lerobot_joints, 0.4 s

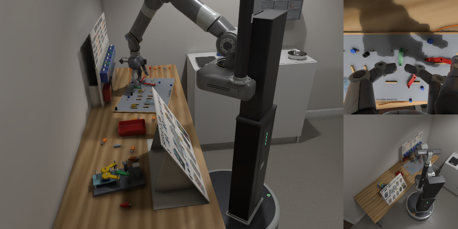R joints -9 50 -11 90 1 48 43, 663 14 907, 0 1 -100, 44 -90 -1, 17, tips 0 -22 158, 30 124 157, 0 19 161, -30 122 159. Torso joints 850. Base. Camera -486 1220 1611, 52 -70 -50, -81 -58 -4
{"j1.pos": -9.0, "j2.pos": 49.8, "j3.pos": -11.0, "j4.pos": 90.4, "j5.pos": 1.1, "j6.pos": 48.0, "j7.pos": 42.8, "grip.pos": 11, "thumb_x.pos": 0.0, "thumb_y.pos": -21.7, "thumb_z.pos": 158.0, "index_x.pos": 30.3, "index_y.pos": 124.4, "index_z.pos": 156.9, "middle_x.pos": 0.0, "middle_y.pos": 19.0, "middle_z.pos": 160.7, "ring_x.pos": -30.3, "ring_y.pos": 122.2, "ring_z.pos": 159.3, "t1.pos": 849.9, "forward.pos": 0.0, "left.pos": 0.0, "turn_left.pos": 0.0}

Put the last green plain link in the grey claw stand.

{"j1.pos": -8.7, "j2.pos": 52.7, "j3.pos": -10.9, "j4.pos": 89.7, "j5.pos": 2.6, "j6.pos": 45.7, "j7.pos": 44.1, "grip.pos": 12, "thumb_x.pos": 0.0, "thumb_y.pos": -21.3, "thumb_z.pos": 158.1, "index_x.pos": 30.3, "index_y.pos": 123.7, "index_z.pos": 157.7, "middle_x.pos": 0.0, "middle_y.pos": 19.1, "middle_z.pos": 160.6, "ring_x.pos": -30.3, "ring_y.pos": 125.5, "ring_z.pos": 156.0, "t1.pos": 849.9, "forward.pos": 0.0, "left.pos": 0.0, "turn_left.pos": 0.0}
